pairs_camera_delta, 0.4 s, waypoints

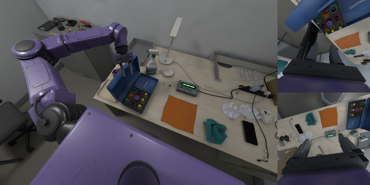R 399 -92 183, 0 47 88, -91 -37 20, 94. L -67 -117 565, 16 81 57, 94 -30 15, 39. Base. Head 25 62. Camera 747, 0 -47 -88

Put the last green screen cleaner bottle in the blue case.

R: position x=+0 y=+0 z=+0 rotation rx=+0.0 ry=+0.0 rz=+0.0 | L: position x=-104 y=-32 z=+23 rotation rx=+0.6 ry=-9.4 rz=-16.5 grip=+4
